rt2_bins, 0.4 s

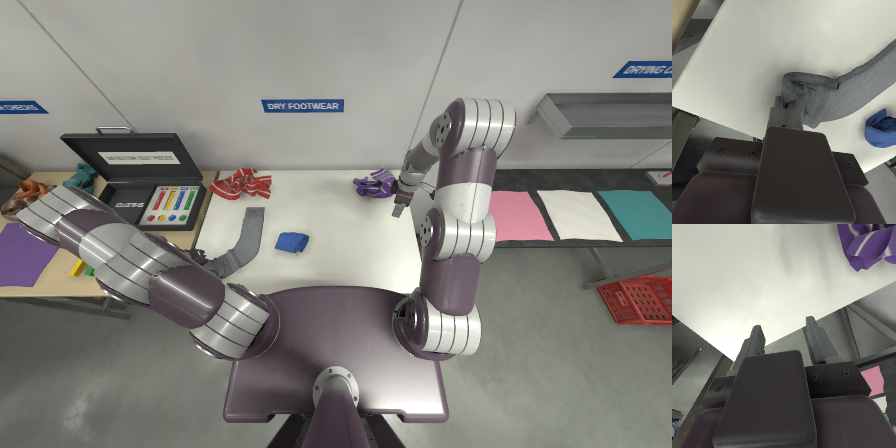R 470 -226 1013, 1 0 -100, 94 -35 1, 60. L 281 461 889, 17 -23 -96, 57 -77 28, 4. Base. Head 0 60. Camera 9 1 1688, 50 0 -87, 0 -100 0

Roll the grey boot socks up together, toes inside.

0 128 128 128 128 128 128 92 128 128 135 163 154 129 248 128 128 128 128 128
